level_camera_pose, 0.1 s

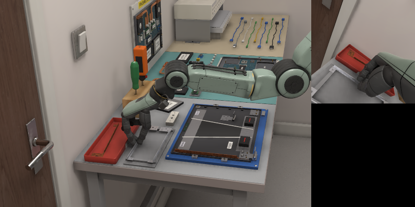R -95 737 1338, -4 100 1, -96 -4 28, 0, tips 19 47 148, 30 63 150, 8 64 149, -13 49 76. Base. Camera 753, -2 42 91, 100 5 0
R476684585496600501404496528000t500500500i500500500m500500500r500500500 B500500500

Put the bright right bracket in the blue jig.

Rt501510497i499494498m500496498r500500498
